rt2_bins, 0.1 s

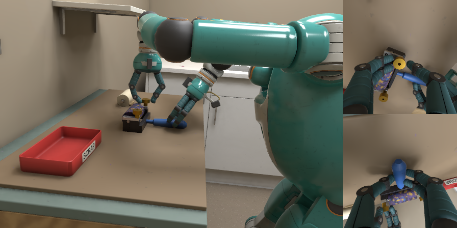R 399 92 34, 51 23 -83, -10 97 21, 18, tips 0 -19 145, 12 19 146, -12 15 145. L 505 41 79, -1 0 -100, -91 -42 0, 28, tips 0 23 145, 12 -22 146, -12 -23 146. Base. Camera 254 934 309, 17 -94 -29, -98 -20 7

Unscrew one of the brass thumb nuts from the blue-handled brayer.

0 128 128 128 128 128 128 248 128 128 128 128 128 128 128 128 128 128 128 128 128 129 83 216 128 128 128 128 129 128 128 128 128 128 128 128
